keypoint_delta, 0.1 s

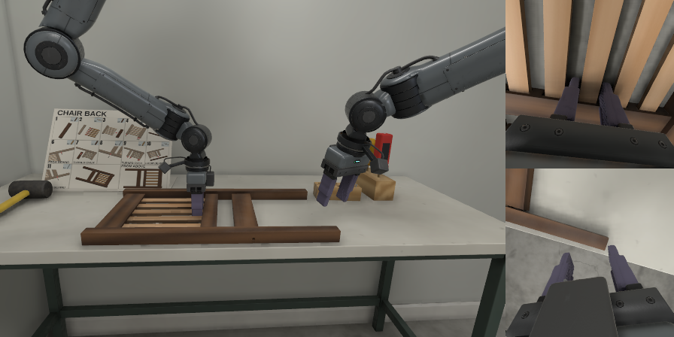R 195 230 655, -15 96 24, 85 0 53, 55. L -145 334 791, 0 100 0, -9 0 100, 33. Base. Camera 349, 1 25 97, 100 -4 0

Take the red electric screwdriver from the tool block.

R532484538491500502515498505 L500489500500500500500500500 B500500500
